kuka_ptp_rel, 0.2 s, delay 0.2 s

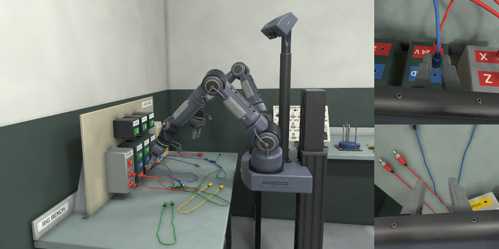R joints 6 23 -12 101 -25 41 24, 482 -365 162, 19 -9 -98, 42 91 0, 34. L joints -4 42 0 95 -57 23 48, 614 179 129, 51 -1 -86, 1 100 0, 13. Torso joints 517. Base. Camera 142 1599 574, 19 -97 -16, -98 -19 -2

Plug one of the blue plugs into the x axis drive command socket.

R: PTP_REL {A1 0.01, A2 -0.05, A3 0.00, A4 0.06, A5 -0.01, A6 -0.02, A7 -0.01}
L: PTP_REL {A1 0.78, A2 1.37, A3 1.14, A4 -2.75, A5 1.17, A6 1.27, A7 -1.93}
L: GRIP(0.0)
